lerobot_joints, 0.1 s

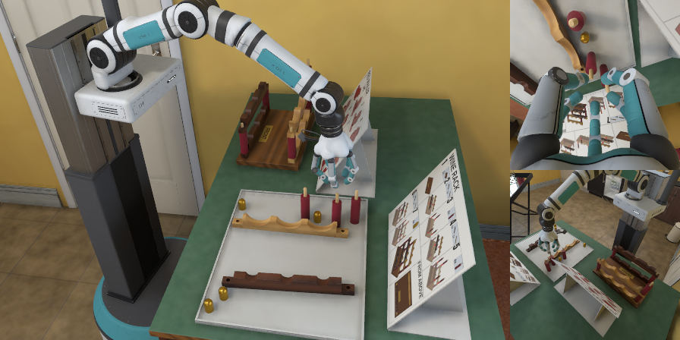R joints 3 61 61 0 50 -26, 786 -33 182, 13 -1 -99, 91 40 12, 42, tips 0 -29 146, 28 -9 147, 17 24 146, -17 24 147, -28 -9 146. Torso joints 862. Base. Camera 1048 -1117 1043, -35 72 -60, 92 38 -7
{"j1.pos": 2.7, "j2.pos": 61.1, "j3.pos": 61.2, "j4.pos": 0.0, "j5.pos": 49.9, "j6.pos": -26.1, "grip.pos": 27, "thumb_x.pos": 0.0, "thumb_y.pos": -29.0, "thumb_z.pos": 146.2, "index_x.pos": 27.8, "index_y.pos": -9.2, "index_z.pos": 146.5, "middle_x.pos": 17.3, "middle_y.pos": 23.6, "middle_z.pos": 146.3, "ring_x.pos": -17.1, "ring_y.pos": 23.6, "ring_z.pos": 146.7, "little_x.pos": -28.1, "little_y.pos": -9.1, "little_z.pos": 146.3, "t1.pos": 862.4, "forward.pos": 0.0, "left.pos": 0.0, "turn_left.pos": 0.0}

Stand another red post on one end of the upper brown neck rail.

{"j1.pos": 3.3, "j2.pos": 63.7, "j3.pos": 59.6, "j4.pos": -0.1, "j5.pos": 48.4, "j6.pos": -26.8, "grip.pos": 27, "thumb_x.pos": 0.0, "thumb_y.pos": -28.9, "thumb_z.pos": 145.7, "index_x.pos": 28.0, "index_y.pos": -9.0, "index_z.pos": 146.1, "middle_x.pos": 17.3, "middle_y.pos": 23.5, "middle_z.pos": 146.4, "ring_x.pos": -17.1, "ring_y.pos": 23.4, "ring_z.pos": 146.8, "little_x.pos": -28.7, "little_y.pos": -9.6, "little_z.pos": 146.5, "t1.pos": 862.4, "forward.pos": 0.0, "left.pos": 0.0, "turn_left.pos": 0.0}
